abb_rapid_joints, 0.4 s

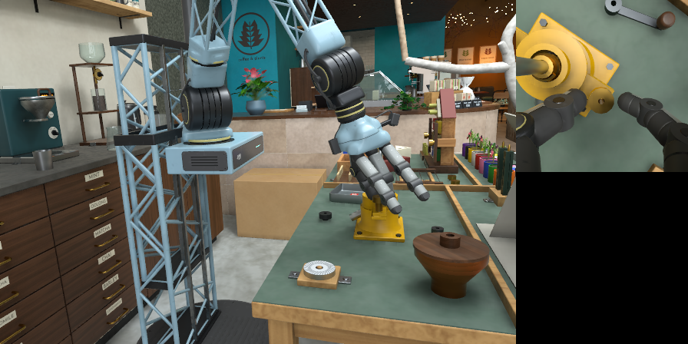R joints 51 24 18 126 20 22 9, 562 -261 110, 30 10 -95, 47 -88 5, 32, tips 0 -29 175, 30 123 158, 0 27 178, -30 124 158. Torso joints 480. Camera 544 -1109 349, -28 94 -21, 96 27 -6
MoveAbsJ [50.5,23.9,18.4,125.8,20.0,21.7,9.5], vmax, fine, tool0;
g_MoveTo 32.5;
Set_thumb [0.0,-28.6,175.3];
Set_index [30.3,123.4,158.2];
Set_middle [0.0,27.2,177.5];
Set_ring [-30.3,123.6,157.7];
Set_torso [480.2];

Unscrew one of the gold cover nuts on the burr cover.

MoveAbsJ [50.9,24.4,18.9,125.6,19.7,21.8,8.3], vmax, fine, tool0;
g_MoveTo 21.3;
Set_thumb [0.0,-22.5,175.7];
Set_index [30.3,124.4,157.2];
Set_middle [0.0,21.6,178.1];
Set_ring [-30.3,124.6,156.7];
